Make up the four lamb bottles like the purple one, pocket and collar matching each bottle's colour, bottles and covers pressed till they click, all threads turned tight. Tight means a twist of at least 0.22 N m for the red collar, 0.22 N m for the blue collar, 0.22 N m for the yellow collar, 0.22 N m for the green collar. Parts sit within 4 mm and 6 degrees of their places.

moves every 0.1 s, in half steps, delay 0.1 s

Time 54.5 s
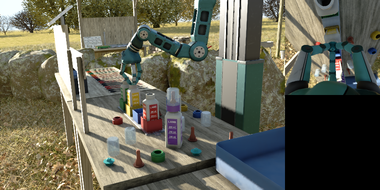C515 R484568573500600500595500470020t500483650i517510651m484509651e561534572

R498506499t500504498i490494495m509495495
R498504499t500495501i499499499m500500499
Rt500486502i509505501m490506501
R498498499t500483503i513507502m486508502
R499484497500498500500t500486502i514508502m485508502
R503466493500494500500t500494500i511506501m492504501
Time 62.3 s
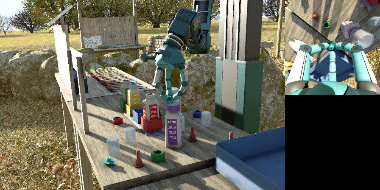C515 R517555462500600500585500553021t500479651i516509651m485509651e555521528

R445478587500510500500
R457486595502508501500
R469492600502508501500
R479500602502508501500
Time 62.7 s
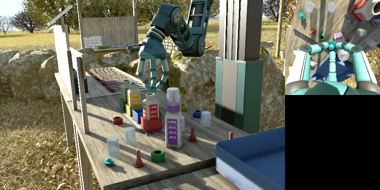C515 R506551482500600500589500547021t500479651i516509651m485509651e551525538

R487506605502510501500
R493510606501510498500
R498514604501508498500
R501524598502508501500
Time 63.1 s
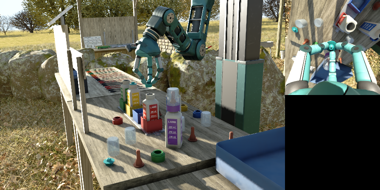C515 R503552505500600499592500540021t500479651i516509651m485509651e554531552

R504534587502508501500
R505540559502506501500
R502538529502504501500
R500524509
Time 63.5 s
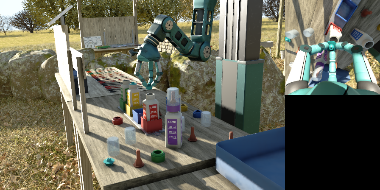C515 R504560522500600500594500535021t500479651i516509651m485509651e563534565

hold
hold
hold
R504506502
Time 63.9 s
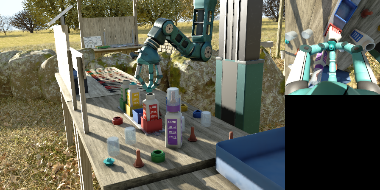C515 R504562522500600500594500535021t500479651i516509651m485509651e565534566

R507514503
R505520502
R502522501
R500520500
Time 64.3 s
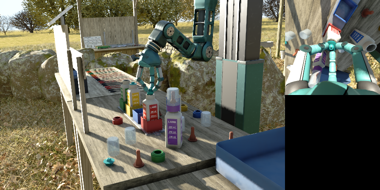C515 R505565522500600500594500535021t500479651i516509651m485509651e566535568

R500518500
R500510500
hold
hold
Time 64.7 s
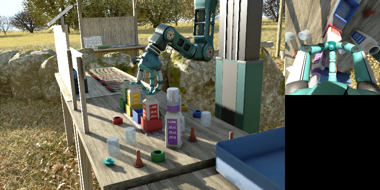C515 R505567522500600500594500535022t500479651i516509651m485509651e567535569

hold
R500500500t500504498i494497497m505497497
R500498500t500496500i504502500m495503500
R500494500t500490501i511506501m489507501
R501480498t500489501i512507502m487508502
